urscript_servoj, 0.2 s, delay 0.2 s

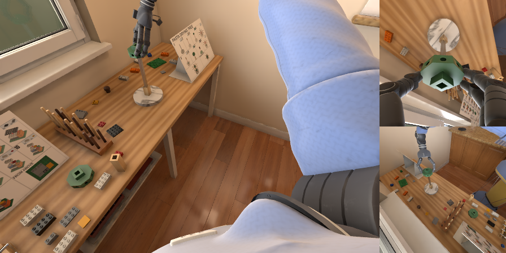R joints 110 25 -113 61 -68 43 -46, 993 -135 310, -1 44 -90, -100 -1 1, 86, tips 0 -56 177, 15 52 178, -15 52 178. Torso joints 585. Base. Camera 129 -36 687, 59 -26 -76, -40 -91 0
servoj([1.9165, 0.4276, -1.9648, 1.0718, -1.1810, 0.7498, -0.7995])
rq_move(111)
set_thumb([0.000, -0.056, 0.177])
set_index([0.015, 0.052, 0.178])
set_middle([-0.015, 0.052, 0.178])
set_torso([0.585])
set_base([0.000, 0.000, 0.0000])

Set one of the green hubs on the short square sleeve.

servoj([1.9058, 0.4326, -1.9607, 1.0796, -1.1729, 0.7388, -0.7954])
rq_move(136)
set_thumb([0.000, -0.032, 0.174])
set_index([0.015, 0.032, 0.176])
set_middle([-0.015, 0.032, 0.176])
set_base([0.000, 0.000, -0.0004])
